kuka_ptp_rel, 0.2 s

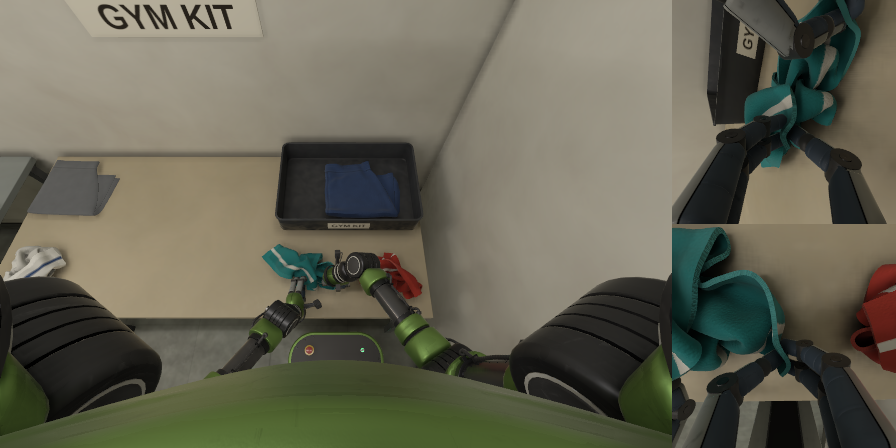R joints -30 -9 81 41 -58 96, 341 -4 44, 4 0 -100, 7 -100 1, 0, tips 0 -8 144, 12 3 146, -12 0 146. L joints -33 -29 91 -1 -45 36, 341 117 64, 82 -8 -56, -57 -15 -81, 0, tips 0 11 146, 12 -5 147, -12 -4 147. Torso joints 844. Base. Head 0 64. Camera 94 1 1028, 44 0 -90, 0 -100 0

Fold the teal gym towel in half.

R: PTP_REL {A1 -0.16, A2 -1.74, A3 5.30, A4 -1.74, A5 -3.37, A6 -2.67}
R: GRIP(0.5)
R: SET_index({index_x 0.0, index_y 0.3, index_z 1.0})
L: PTP_REL {A1 2.45, A2 -1.88, A3 4.61, A4 0.54, A5 -2.66, A6 -3.42}
